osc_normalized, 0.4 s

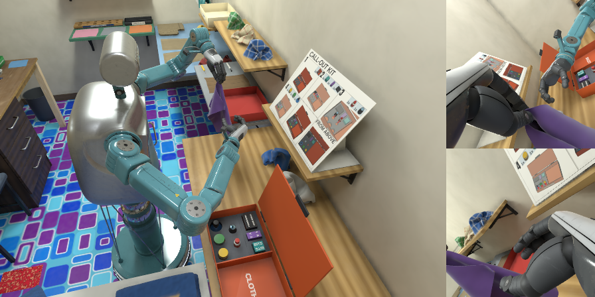R 482 -23 323, -20 98 0, 98 20 -10, 39, tips 15 20 125, 21 74 125, 4 74 126. L 467 130 424, 15 -34 -93, -35 86 -37, 0, tips 16 -44 122, 17 -56 125, 4 -51 124. Base. Camera 234 -949 1012, 17 73 -66, 97 -23 0

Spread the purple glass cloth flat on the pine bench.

[0.000, 0.116, 0.000, 0.068, -0.053, -0.029, 0.22, -0.001, 0.008, 0.000, 0.000, 0.000, 0.000, 0.000, 0.000, 0.000, 0.000, 0.000, 0.000, 0.000, 0.000, 0.000, 1.00, 0.000, 0.000, 0.000, 0.000, 0.000, 0.000, 0.000, 0.000, 0.000, 0.000, 0.000, 0.000]
